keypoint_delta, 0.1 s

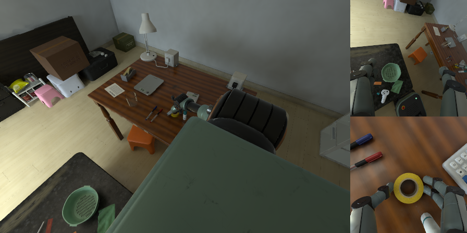R -1 816 655, -16 90 40, 86 -7 51, 58, tips 0 -38 145, 12 38 147, -12 36 147. L -632 506 28, -8 71 70, 77 -40 50, 126, tips 0 75 145, 12 -74 147, -12 -74 147. Camera 1598, 0 80 60, 100 0 0

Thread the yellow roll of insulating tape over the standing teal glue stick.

R500500500513499508486501492t500507499i500500500m500495499 L500500500500500500500500500
